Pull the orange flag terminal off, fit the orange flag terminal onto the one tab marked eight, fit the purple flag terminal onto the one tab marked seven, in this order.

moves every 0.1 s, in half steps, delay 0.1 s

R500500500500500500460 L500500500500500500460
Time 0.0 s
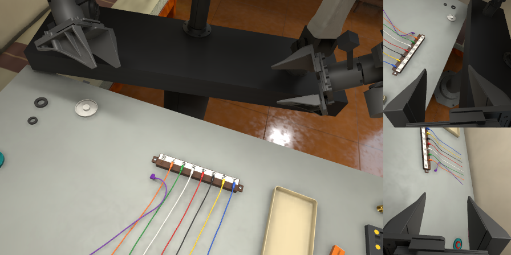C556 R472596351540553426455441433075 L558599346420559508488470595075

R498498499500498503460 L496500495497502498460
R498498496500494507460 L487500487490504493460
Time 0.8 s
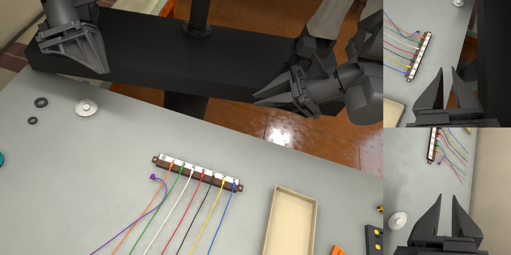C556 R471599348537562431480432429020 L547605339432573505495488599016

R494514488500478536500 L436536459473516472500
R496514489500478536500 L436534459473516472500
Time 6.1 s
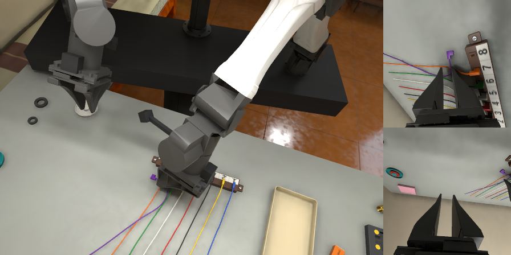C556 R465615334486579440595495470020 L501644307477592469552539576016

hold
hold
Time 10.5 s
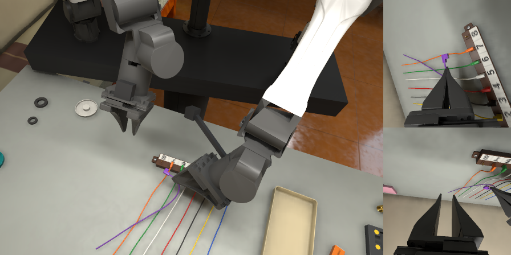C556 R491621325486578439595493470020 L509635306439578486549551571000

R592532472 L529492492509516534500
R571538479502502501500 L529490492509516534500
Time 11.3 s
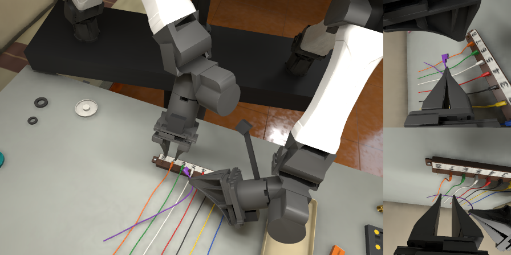C556 R511632319487579440595493469020 L517630304415552503540562567000

hold
hold
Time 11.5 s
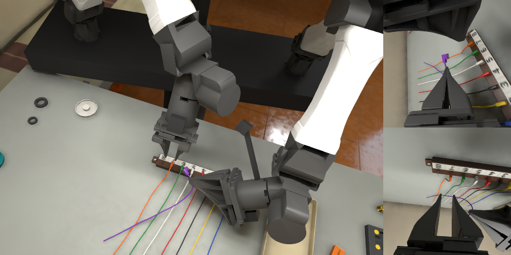C556 R511632319486579440595493469020 L517630304415552503540562567000

hold
R498516503
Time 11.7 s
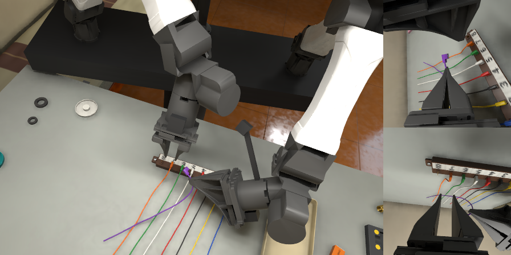C556 R511632319486579440595493469020 L518630304415552503540562567000

R499520504499502502500
R501530506497504500500
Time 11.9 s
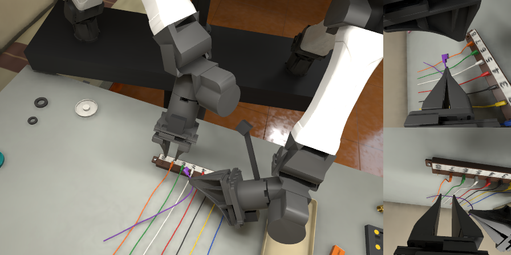C556 R511632319486579440595493469020 L518630304415552503540562567000

R501538508498504499500
R501544508498502499500
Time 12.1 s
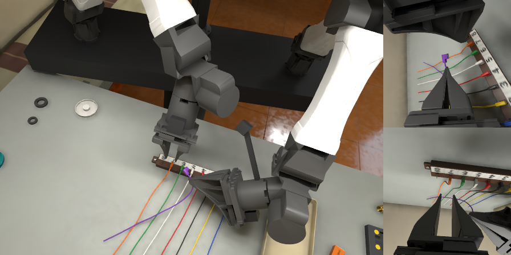C556 R512634319486578439594492468020 L518630304415552503540562567000

R501540506
R498536503499502502500
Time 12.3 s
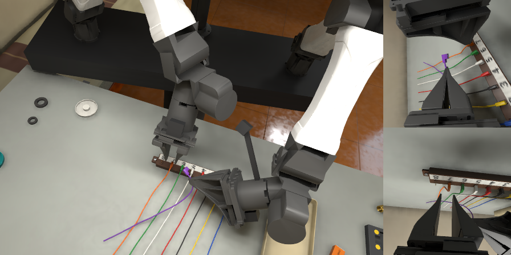C556 R512638320487578439594491468020 L518630304415552503540562567000

R496530502
R494526501
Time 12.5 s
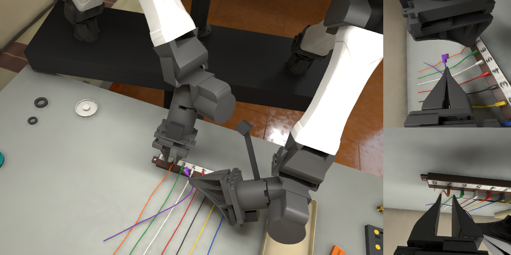C556 R512640319487578439594491467020 L518630304415552503540562567000

R496520502
R498516503
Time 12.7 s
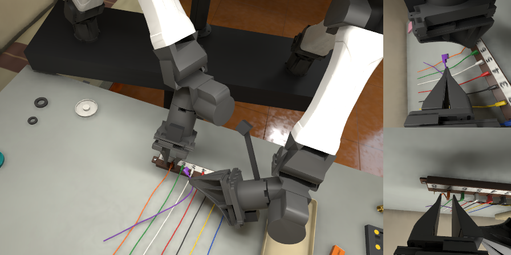C556 R512642319486578439594490467020 L518630304415552503540562567000

hold
hold
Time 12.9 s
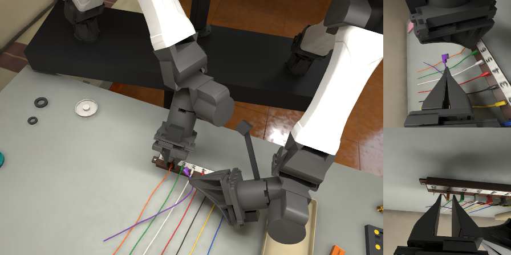C556 R512642319487578439594490467020 L518630304415552503540562567000

hold
R502502504500500500500
R506494505498500499500
R506492505
R505492506498498499500
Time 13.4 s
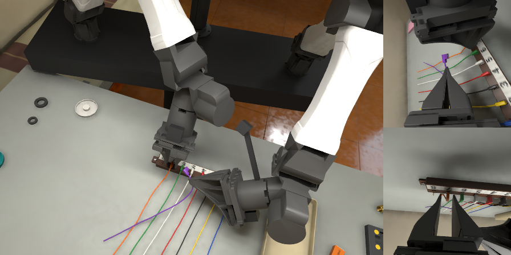C556 R512642319487578438594490467020 L518630304415552503540562567000

hold
hold
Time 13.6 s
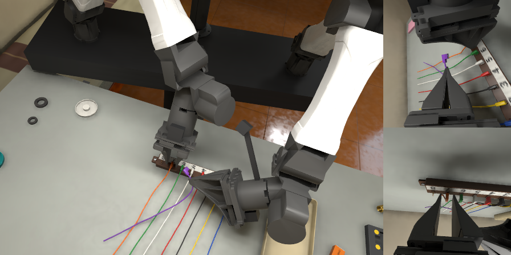C556 R513642320487578439594490468020 L518630304415552503540562567000

hold
R502488497498500496500
R500486493
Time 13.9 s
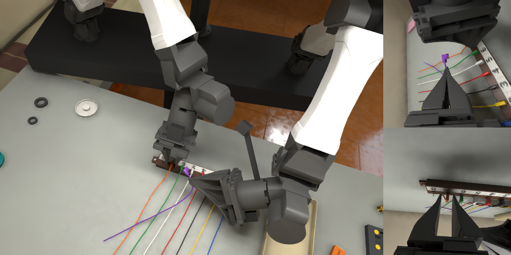C556 R512642320487578439594490467020 L518630304415552503540562567000

R505484494
R504484491495500496500
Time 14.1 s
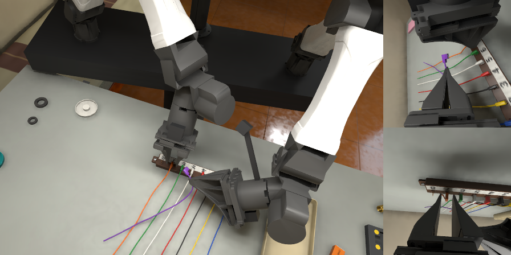C556 R512641320487578439594490468020 L518630304415552503540562567000

hold
hold
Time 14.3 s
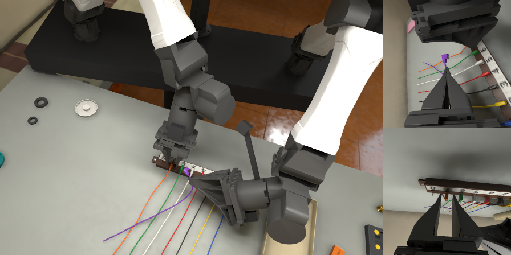C556 R512641320487578438594490467020 L518630304415552503540562567000

hold
R502486494497500498480
hold
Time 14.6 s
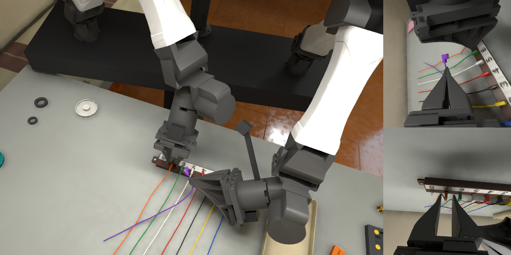C556 R513641319488578438594489468020 L518630304415552503540562567000

hold
hold
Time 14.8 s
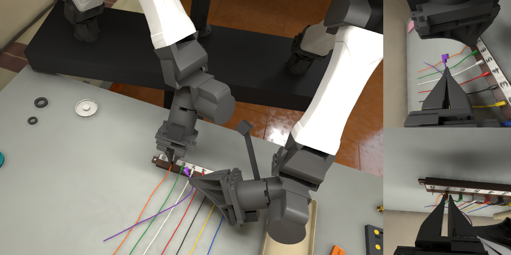C556 R512641319487578438594489468006 L518630304415552503540562567000

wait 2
R505466494497498498500
R504446498498496499500
R499428502503494500500
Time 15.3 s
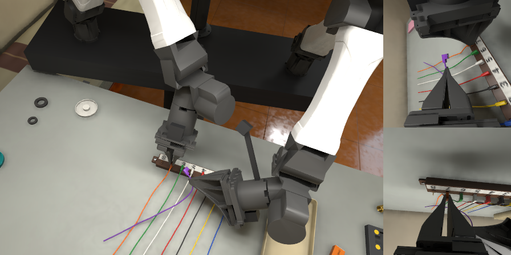C556 R512641319487578438594490468004 L518630304415552503540562567000

R495412504504494501500
R498406503494494505500
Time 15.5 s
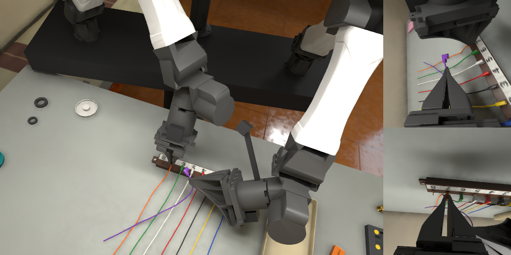C556 R512641320488580440594490468004 L518630304415552503540562567000

R499402502477496510500
R500398497466500512500
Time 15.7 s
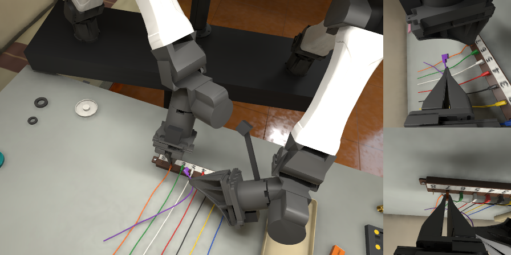C556 R512640320489581442594490468004 L518630304415552503540562567000

R499398492460502510500
R496410492474500508500
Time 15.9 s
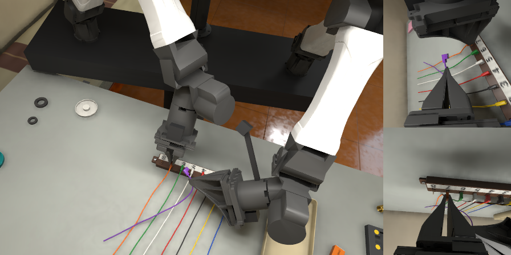C556 R513640320487577438594490468004 L518630304415552503540562567000

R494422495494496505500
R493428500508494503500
